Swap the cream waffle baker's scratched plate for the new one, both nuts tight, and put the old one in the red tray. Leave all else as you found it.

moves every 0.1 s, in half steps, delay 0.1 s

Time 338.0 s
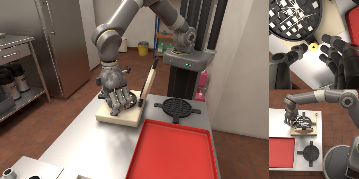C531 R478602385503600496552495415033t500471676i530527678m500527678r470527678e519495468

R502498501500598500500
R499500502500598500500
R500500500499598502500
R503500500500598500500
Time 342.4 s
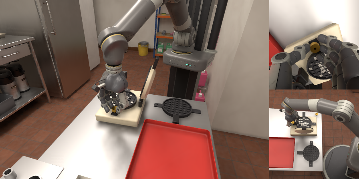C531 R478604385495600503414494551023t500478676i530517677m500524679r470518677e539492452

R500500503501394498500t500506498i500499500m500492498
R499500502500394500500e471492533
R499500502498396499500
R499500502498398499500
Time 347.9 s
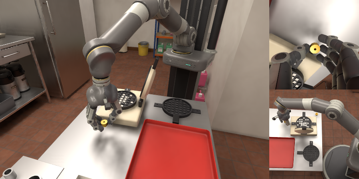C531 R469613370496600499401496486023t500478675i530518677m500524679r470518677e525511446

R500536500e497514495
R500524500499500502500
R502512501t500504499i500499500m500493498r500499500
R500504500t500501500m500498500
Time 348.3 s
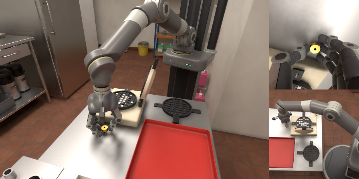C531 R468619370495600499401495491023t500478675i530518677m500524679r470518677e524513445

Rt500499500i500501500m500501500r500501500
Rt500498500i500503500m500502500r500503500
Rt500497500i500505500m500504500r500505500
Rt500496500i500505500m500505500r500505500
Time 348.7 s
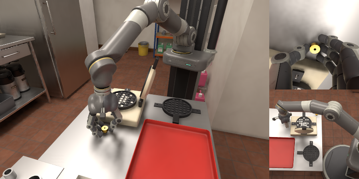C531 R468619369495600499401495490027t500476676i530520677m500526679r470520677e524514445

Rt500492500i500509501m500506500r500509501
Rt500492500i500508501m500503499r500508501
hold
Rt500496500r500504501
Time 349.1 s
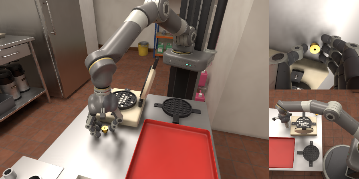C531 R468619369495600499401495490038t500469676i530528678m500531678r470528678e524514445

hold
Rt500498500i500501500
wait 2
R500492500
R500482500
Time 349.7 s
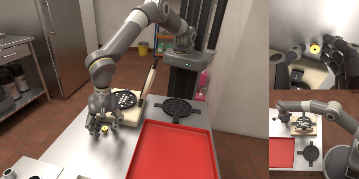C531 R468618369495600499401495490042t500466676i530530678m500531678r470530678e524513445

R500472500t500501500
R500466500500502500500t500496500i500506500m500505500r500505499
R500468503495506503500t500488500i500514500m500513500r500514499
R502472507488512509500t500480500i500521500m500521500r500521500
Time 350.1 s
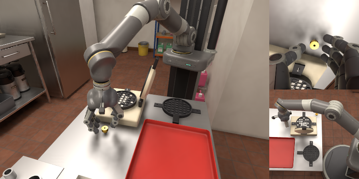C531 R468612370494600498400494493050t500463676i530536678m500536678r470535678e526509447

R506476512480516515500t500474500i500525500m500525500r500526500
R506480515474516520500t500472500i500527500m500527500r500527500
R508480519471514521500t500472500i500528500m500526500r500526500
R508480522472514519500t500470499i500527500m500525500r500525500
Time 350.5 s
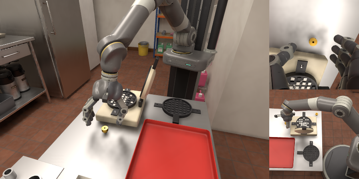C531 R469607372480596481402481507111t500433677i530568679m500567679r470567679e533493456

R510482520477514513500t500478501i500519501m500519501r500518501
R509484517482514506500i500510500
R506484518489514501500t500495500i500506499m500508499r500508499
R506484518495514496500t500495499i500504499
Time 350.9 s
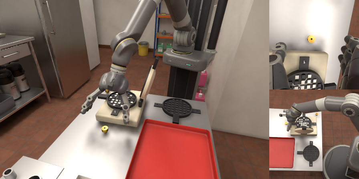C531 R471603376471591471405477521152t500411677i530587679m500587679r470587679e539484462

R506484518498512496500r500504499
R506484518498512496500t500497499
R508484519498514493500
R509486517498514493500
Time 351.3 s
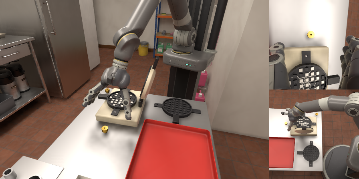C531 R473600381472592472407481531152t500408676i530591678m500590678r470591678e542480465

R510488520497514495500
R510488520497514495500
R510486520498512496500
R510490520499512494500
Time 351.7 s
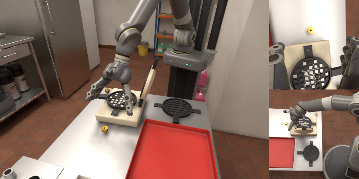C531 R475597385472592472410485541152t500408676i530591678m500590678r470591678e545477468

R510490520498514493500
R510492520497514495500
R508492522497514495500
R510490520497514495500
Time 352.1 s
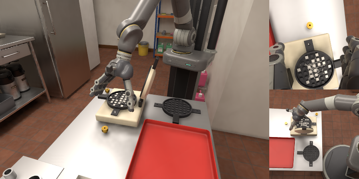C531 R477595390473592473415490551152t500408676i530591678m500590678r470591678e547474471

R510490523499514494500
R508490522499512494500
R508492522497512495500
R508492522497514495500
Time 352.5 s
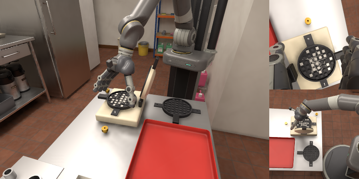C531 R479593395474593474420495560152t500408676i530591678m500590678r470591678e550472474

R508490522498514496500
R508492522498514496500
R507490523498514496500
R507490523499514494500
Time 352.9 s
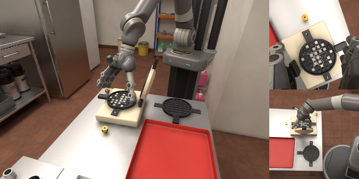C531 R481591400474593475427498568152t500408676i530591678m500590678r470591678e553469477

R508490519502514491500
R507492521506514487500
R504494521515514481500
R504494521521514476500e475516483
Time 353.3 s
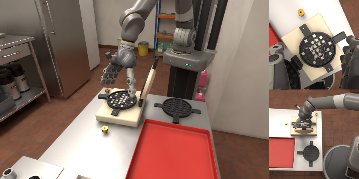C531 R482589405483597484436501577152t500408676i530591678m500590678r470591678e553469477

R505496519523514474500
R504498521521514476500
R503508512516514482500
R501518506513514487500
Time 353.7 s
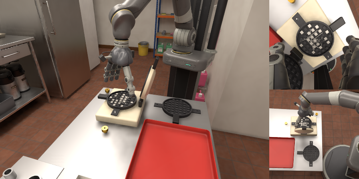C531 R484590409498600499446500584152t500408676i530591678m500590678r470591678e547473472

R500514503508508493500
hold
hold
hold
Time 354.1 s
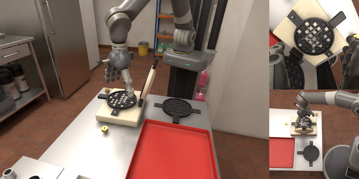C531 R484591409499600501448499585152t500408676i530591678m500590678r470591678e546475470

hold
hold
R502520501
R502540501
R500550500
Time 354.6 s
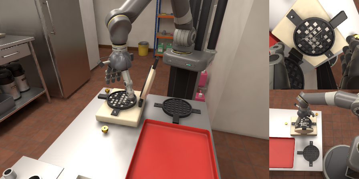C531 R484595410499600501448499585152t500408676i530591678m500590678r470591678e545476469

R500550500498500499500
R502544501
R500534503
R499524502
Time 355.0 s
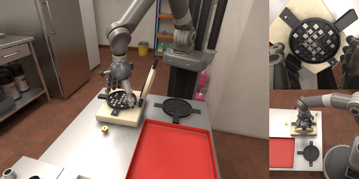C531 R484605410500600501447499585152t500408676i530591678m500590678r470591678e542480466

R500516500
R500510500
hold
hold
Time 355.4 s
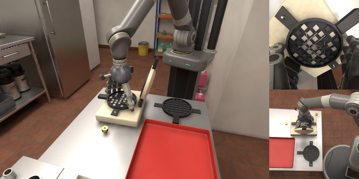C531 R484608410500600501448499585152t500408676i530591678m500590678r470591678e541480465

Rt500504499i500495500m500496500r500495500
Rt500512499i500487500m500488500r500488500
Rt500511500i500488500m500488500r500488500
Rt500510500i500489500m500499500r500489500
Rt500504503i500499501m500495502r500499501
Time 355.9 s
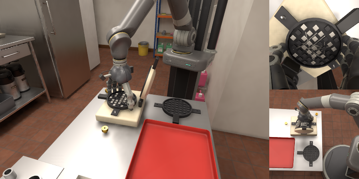C531 R484608410500600501448499585146t500415675i530578678m500585677r470578678e541481465

Rt500519506i500492503m500487504r500493503
Rt500534507i500484504m500478505r500485504
Rt500539505i500480503m500476505r500482503
Rt500540503m500475504r500482502
Rr500482502
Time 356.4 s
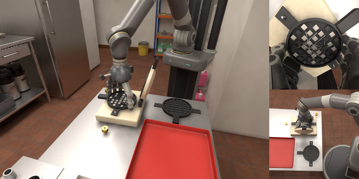C531 R484608410500600500447500585143t500417677i530578679m500583678r470577679e541480465

hold
R500500500t500539504i500480503
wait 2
R500496500
R500492500
R500484500
R500476500
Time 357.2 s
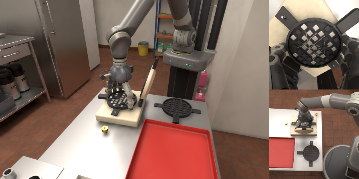C531 R484606410500600501447500585143t500417677i530578679m500583678r470577679e542480466

R500470500
R500462497
R496456486
R491456470
